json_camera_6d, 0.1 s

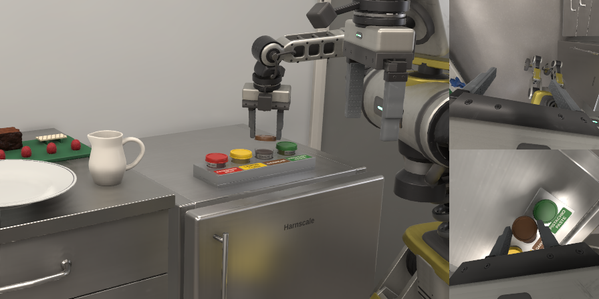R 100 -40 1743, 0 90 44, 99 7 -15, 53. L 186 -39 916, -3 96 27, -19 -27 94, 110. Base. Camera 516, 3 -96 -27
{"right": {"position": [0.100, -0.040, 1.743], "rotation": [0.171, -0.433, 0.885, 0.985, 0.071, -0.155], "gripper": 0.053}, "left": {"position": [0.186, -0.039, 0.916], "rotation": [-0.981, 0.024, -0.193, -0.192, -0.273, 0.943], "gripper": 0.110}, "base": [0.000, 0.000, 0.000]}

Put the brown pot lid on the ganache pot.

{"right": {"position": [0.101, -0.039, 1.741], "rotation": [0.171, -0.428, 0.888, 0.985, 0.068, -0.156], "gripper": 0.050}, "left": {"position": [0.186, -0.039, 0.916], "rotation": [-0.981, 0.024, -0.193, -0.192, -0.274, 0.942], "gripper": 0.110}, "base": [0.000, 0.000, 0.000]}
